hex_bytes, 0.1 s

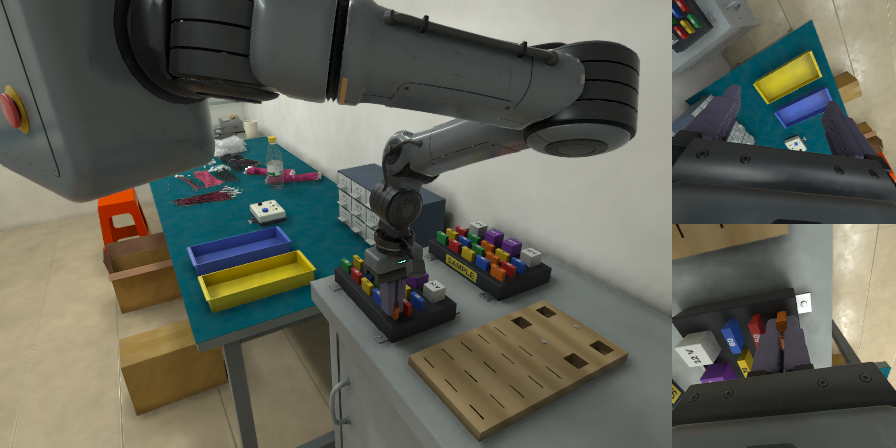R 89 487 647, 0 100 0, -89 0 -45, 9. L -252 135 902, 0 100 0, -97 0 24, 94. Base. Camera 550, -1 44 90, 100 3 0

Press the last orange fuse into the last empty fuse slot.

7FF7FF816800800800FFB800800800800800800000800800800
